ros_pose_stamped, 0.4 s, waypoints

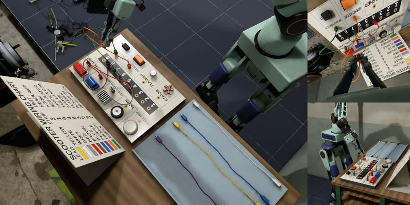R 590 -331 215, 58 13 -81, -4 99 13, 14. Base. Camera 729 269 945, -21 -35 -91, -87 50 1
pose: {position: {x: 0.5898, y: -0.3308, z: 0.2151}, orientation: {x: -0.001, y: 0.950, z: 0.068, w: 0.303}}
gripper: {position: 0.0141}
base: {forward: 0.0000, left: 0.0000, turn_left: 0.000}

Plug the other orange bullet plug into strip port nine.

pose: {position: {x: 0.6173, y: -0.3779, z: 0.1431}, orientation: {x: -0.054, y: 0.935, z: 0.019, w: 0.350}}
gripper: {position: 0.0000}
base: {forward: 0.0000, left: -0.0001, turn_left: 0.000}
